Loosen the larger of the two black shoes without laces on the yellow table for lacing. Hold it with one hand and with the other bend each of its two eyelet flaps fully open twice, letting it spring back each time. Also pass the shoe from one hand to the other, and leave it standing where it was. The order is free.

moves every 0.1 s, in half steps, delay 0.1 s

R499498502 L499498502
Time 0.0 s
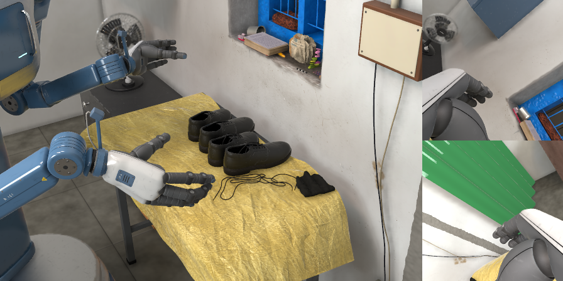C531 R479680527567522571563535430136t521485675i530648677m506649678r482650673l460647646e320708507 L464681708596511527528489405136t521515675i530352677m506351678r482350673l460353646e320714699

Lt510495502i500495498m500499500
Lt552463501i502479490m500487498r500495499l500499499
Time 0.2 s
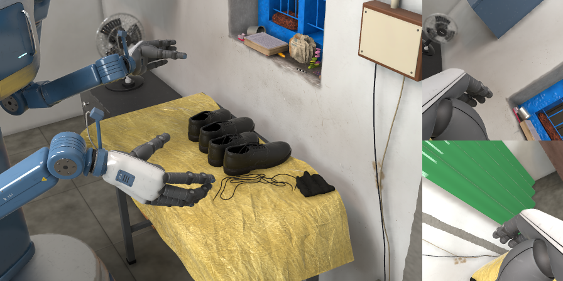C531 R479680527567522571563535430136t521485675i530648677m506649678r482650673l460647646e320708507 L464680708596511527528490405136t523515676i530351677m506351678r482350673l460353646e320714699

Lt582420481i505460476m500467494r498483494l496494496
R497496500 Lt571385452i507452465m500451483r495459479l491486490
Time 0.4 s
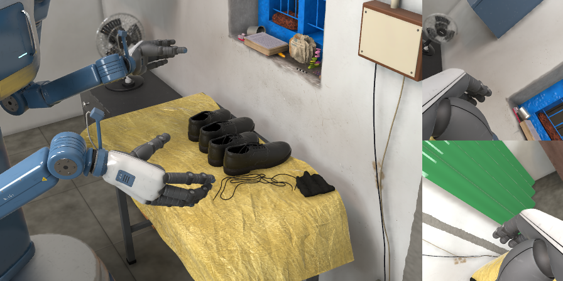C531 R479680527567522571563535430136t521485675i530648677m506649678r482650673l460647646e320708507 L464680708596511527528490405124t574481676i532335670m506336676r482344671l460354646e320714699

Lt514378433i506465473m501449471r494454471l485474478
Lt475412448i503483484m501474482r496472481l487476479
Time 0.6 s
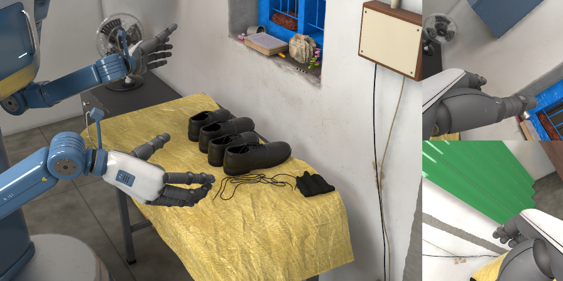C531 R479679527567522571563535430136t521485675i530648677m506649678r482650673l460647646e320708507 L464680708596511527528489405074t612398633i536306649m506299661r478311654l452342639e320714699

Lt473458474i501493493m500486487r498486487l492486486
Li498503503r499493493
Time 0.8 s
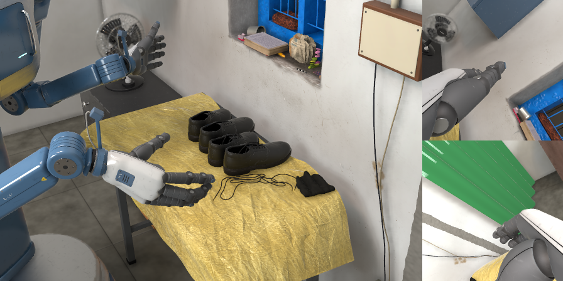C531 R479679527567522571563535430136t521485675i530648677m506649678r482650673l460647646e320708507 L464680708596511527528489405043t591360609i537301644m506290652r476301646l446331628e320714699

Lt497511510i490535527m499531520r499510508l499501500
Lt491531517i486582540m499600525r503576530l503533519
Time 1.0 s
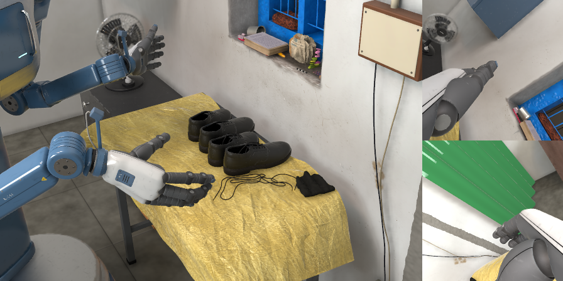C531 R479679527567522571563535430136t521485675i530648677m506649678r482650673l460647646e320708507 L464680708596511527528490405040t584356608i536303645m506287649r476296641l445330627e320714699

Lt477550516i491613528m502641479r508633498l515589511
Lt459561501i497589509m504610438r510624441l522608469
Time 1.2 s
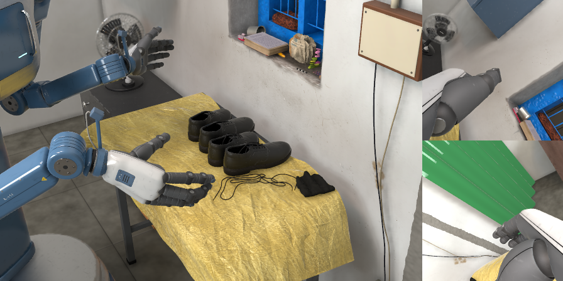C531 R479679527567522571563535430136t521485675i530648677m506649678r482650673l460647646e320708507 L464680708596511527528490405000t577375622i524357678m505358678r477346669l447350642e320714699

Lt460551491i500547496m504549440r508566426l517575442
Lt474531491i500515497l510525448
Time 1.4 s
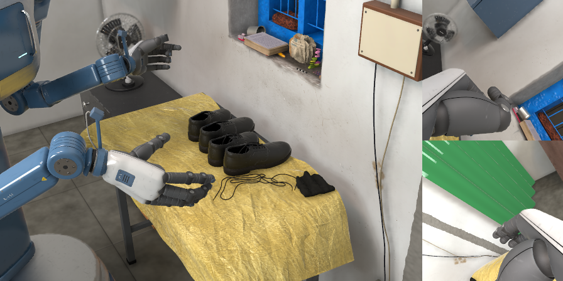C531 R479679527567522571563535430136t521485675i530648677m506649678r482650673l460647646e320708507 L464680708596511527528490405000t545422621i524422680m509437617r486443608l465444608e320714699

Lt488513496m500503490l504502478
Lt494505497m500500493r500500496l501499492
